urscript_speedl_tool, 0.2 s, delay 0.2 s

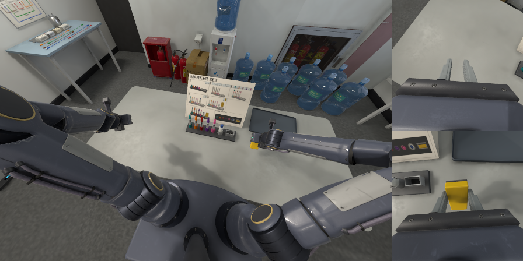R 351 656 379, 12 86 49, 97 0 -23, 44. L -375 556 434, -13 79 60, 98 0 21, 25. Base. Head 14 56. Camera 761, 0 83 56, 100 0 0

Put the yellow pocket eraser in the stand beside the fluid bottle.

speedl(in_tool([0.028, -0.151, 0.002, -0.02, 0.71, -0.02]), a=5) # right
rq_move(176) # right
speedl(in_tool([0.000, 0.000, 0.000, 0.00, 0.00, 0.00]), a=5) # left
rq_move(196) # left
set_base([0.000, 0.000, 0.00])
set_head([0.00, 0.00])
